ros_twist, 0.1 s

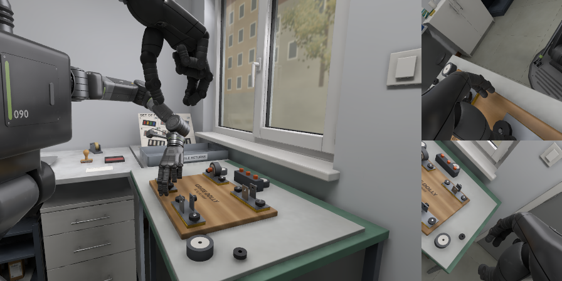R 414 -157 348, 0 0 -100, 82 58 0, 37, tips 15 21 124, 24 72 125, 6 73 125, -10 40 66, -22 39 59. L 329 224 59, 1 0 -100, 8 100 0, 79, tips 25 1 124, 24 -92 125, 6 -92 125, -10 -40 66, -21 -39 60. Base. Camera 466 -503 335, 1 99 -15, 100 -1 2

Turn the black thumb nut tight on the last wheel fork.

right_twist: {linear: {x: 0.006, y: -0.001, z: -0.003}, angular: {x: 0.00, y: 0.00, z: 0.00}}
right_gripper: {position: 0.037}
right_thumb: {thumb_x: 0.000, thumb_y: 0.000, thumb_z: 0.000}
right_index: {index_x: 0.000, index_y: 0.000, index_z: 0.000}
right_middle: {middle_x: 0.000, middle_y: 0.000, middle_z: 0.000}
right_ring: {ring_x: 0.000, ring_y: 0.000, ring_z: 0.000}
right_little: {little_x: 0.000, little_y: 0.000, little_z: 0.000}
left_twist: {linear: {x: 0.010, y: -0.088, z: -0.006}, angular: {x: 0.00, y: 0.00, z: 0.00}}
left_gripper: {position: 0.084}
left_thumb: {thumb_x: -0.021, thumb_y: -0.003, thumb_z: -0.007}
left_index: {index_x: 0.000, index_y: 0.000, index_z: 0.000}
left_middle: {middle_x: 0.000, middle_y: 0.000, middle_z: 0.000}
left_ring: {ring_x: 0.000, ring_y: 0.000, ring_z: 0.000}
left_little: {little_x: 0.000, little_y: 0.000, little_z: 0.000}
cmd_vel: {linear: {x: 0.000, y: 0.000}, angular: {z: 0.00}}
